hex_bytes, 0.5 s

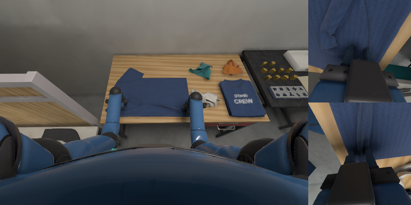R 257 867 363, 0 100 0, -2 0 100, 35. L -244 868 404, 0 100 1, 2 1 -100, 35. Base. Head 0 63. Camera 1687, 0 89 46, 100 0 0

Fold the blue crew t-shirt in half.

7D588F56A800800800A7F81272F55C7E281C81BA7F800800800800800
